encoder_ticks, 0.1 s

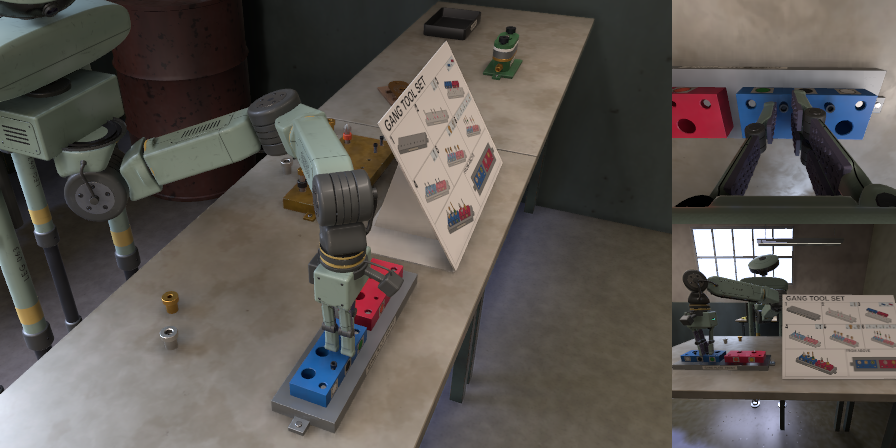R joints -30 109 85 82 72 97 -54, 774 -127 66, 0 0 -100, 0 -100 0, 16. Torso joints 570. Base. Camera 1067 -794 767, -34 75 -56, 91 41 -1
1704,3285,3015,2985,2870,3155,1434,16,570,0,0,2048

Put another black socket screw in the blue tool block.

1704,3285,3014,2985,2869,3155,1434,20,570,0,0,2048
